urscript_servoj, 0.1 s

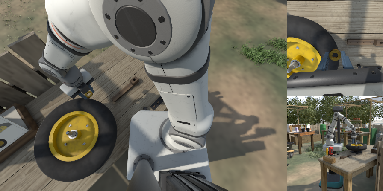R joints -70 17 117 -1 45 18, 216 417 214, 1 0 -100, 79 -61 1, 33. Torso joints 528. Base. Head 2 66. Camera -17 152 736, 41 1 -91, 3 -100 0
servoj([-1.2178, 0.2984, 2.0499, -0.0164, 0.7892, 0.3129])
rq_move(179)
set_torso([0.528])
set_base([0.000, 0.000, 0.0000])
set_head([0.0344, 1.1532])

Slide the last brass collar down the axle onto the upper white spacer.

servoj([-1.3483, 0.2799, 2.0130, -0.0071, 0.8469, 0.4363])
rq_move(193)
set_base([0.000, 0.000, 0.0004])
